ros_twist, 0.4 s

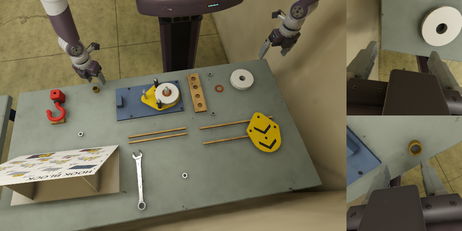R 251 -456 83, 0 2 -100, -39 -92 -1, 57. L 279 341 149, 1 0 -100, 0 -100 0, 94. Base. Camera 792 -180 816, -39 6 -92, 15 99 0

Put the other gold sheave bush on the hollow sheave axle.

right_twist: {linear: {x: -0.011, y: -0.041, z: -0.071}, angular: {x: 0.01, y: -0.01, z: -0.01}}
right_gripper: {position: 0.057}
left_twist: {linear: {x: 0.000, y: -0.001, z: 0.000}, angular: {x: 0.00, y: 0.00, z: 0.00}}
left_gripper: {position: 0.094}
cmd_vel: {linear: {x: 0.000, y: 0.000}, angular: {z: 0.000}}
